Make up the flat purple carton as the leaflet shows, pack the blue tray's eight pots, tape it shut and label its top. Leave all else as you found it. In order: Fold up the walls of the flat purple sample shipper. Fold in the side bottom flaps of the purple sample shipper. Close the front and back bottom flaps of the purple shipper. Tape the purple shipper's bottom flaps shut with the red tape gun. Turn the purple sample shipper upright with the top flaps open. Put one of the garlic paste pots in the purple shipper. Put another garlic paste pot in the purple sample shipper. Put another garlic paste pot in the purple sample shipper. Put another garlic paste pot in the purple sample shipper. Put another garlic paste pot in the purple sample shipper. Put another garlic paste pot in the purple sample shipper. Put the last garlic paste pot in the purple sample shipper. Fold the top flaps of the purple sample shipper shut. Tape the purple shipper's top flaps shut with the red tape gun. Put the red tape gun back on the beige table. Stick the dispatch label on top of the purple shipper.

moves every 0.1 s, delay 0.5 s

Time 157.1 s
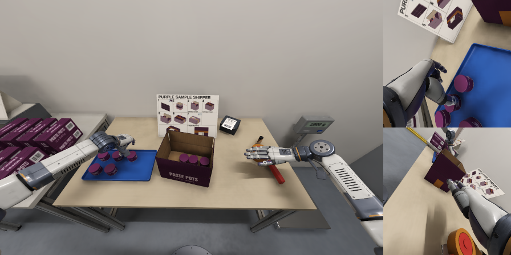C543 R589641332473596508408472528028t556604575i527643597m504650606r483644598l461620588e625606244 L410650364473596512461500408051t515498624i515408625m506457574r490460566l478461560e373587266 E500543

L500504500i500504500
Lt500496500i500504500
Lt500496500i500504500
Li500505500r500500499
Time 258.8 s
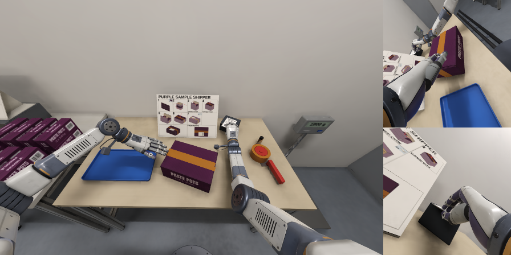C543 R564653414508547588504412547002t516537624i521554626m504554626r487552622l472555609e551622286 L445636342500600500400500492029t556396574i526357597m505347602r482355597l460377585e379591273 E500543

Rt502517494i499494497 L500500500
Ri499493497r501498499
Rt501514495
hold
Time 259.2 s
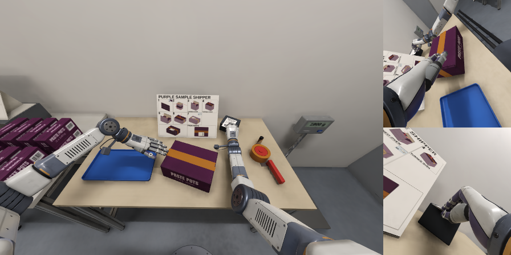C543 R564652414508547588504412547001t515536625i521551626m504553626r487550622l472551610e551622286 L445636342500600500400500492029t556396574i526357597m505347602r482355597l460377585e379591273 E500543

hold
R501498501
R501494502
R502491503
R502490504
R502490504t501514495m500500501
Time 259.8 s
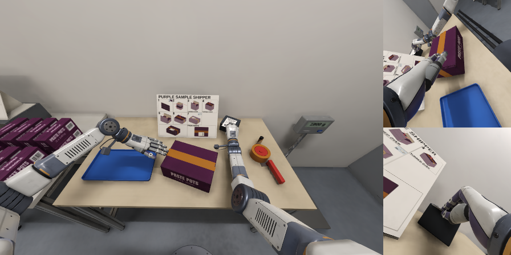C543 R564652414508547588504411546000t515538624i521551626m504551625r487549622l473549609e551622286 L445636342500600500400500492029t556396574i526357597m505347602r482355597l460377585e379591273 E500543

R502489504m500499500
R502488504
R503487504
R503484504e506501499
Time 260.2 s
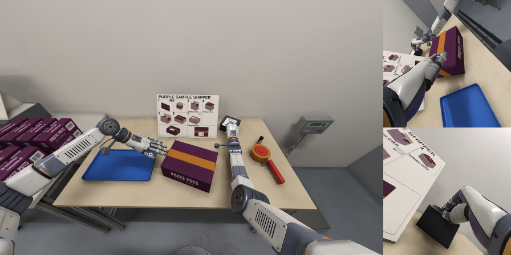C543 R564650415508547588504412547000t515538624i521550625m504549624r488547621l473549609e550622285 L445636342500600500400500492029t556396574i526357597m505347602r482355597l460377585e379591273 E500543

R503481504i500496498m501496498
R501476502
R500474500
R499472498
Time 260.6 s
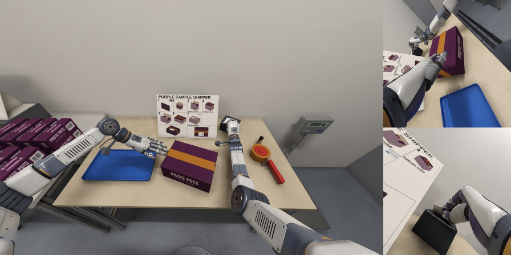C543 R565646416508547588504412547000t515539624i521549625m504549625r488547621l473549609e550623285 L445636342500600500400500492029t556396574i526357597m505347602r482355597l460377585e379591273 E500543

R498473498
R498481498
hold
hold
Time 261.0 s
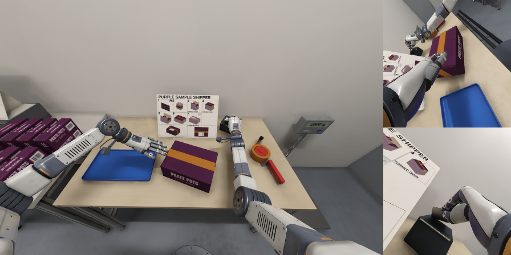C543 R566638417508547588504412547000t515539624i521549625m504551625r488547621l473549609e552623284 L445636341500600500400500492029t556396574i526357597m505347602r482355597l460377585e379591273 E500543

Ri499496498m500495497
hold
R497497494
R490492483
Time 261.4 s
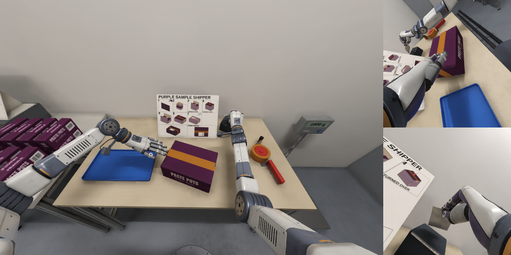C543 R565628417508547588504412547000t515539624i521549625m504551625r488547621l473549609e553625282 L445636341500600500400500492029t556396574i526357597m505347602r482355597l460377585e379591273 E500543

R487490468500497501500
R487491456500491502500
R490495448500486503500
R490497444499484503500e574510451
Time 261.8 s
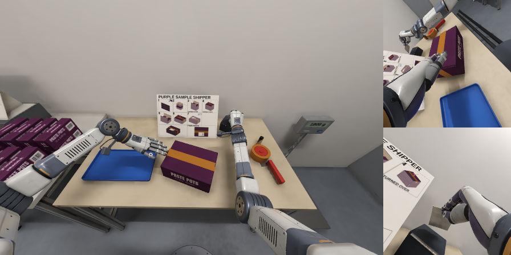C543 R565628417508547588504412547000t515539624i521549625m504550625r488547621l473549609e553625282 L445636341500600500400500492029t556396574i526357597m505347602r482355597l460377585e379591273 E500543

R490498442499483503500e574500453
R490498442499482503500e567492455
R490498442499482504500e555488457
R490497442499482504500
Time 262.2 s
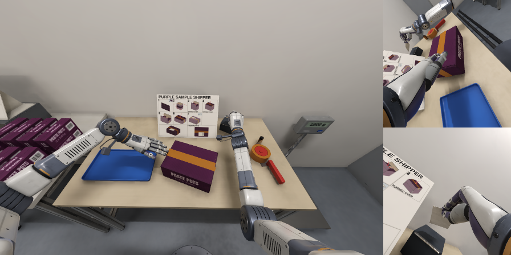C543 R561624405503547588503412547000t515539624i521549625m504550625r488547621l473549609e559632270 L445636341500600500400500492029t556396574i526357597m505347602r482355597l460377585e379591273 E500543

R490497443499482504500t503513496m501495497
R491497444499483503500e525488458
R489498445500483503500e517490460
R484499446499481503500e513489464
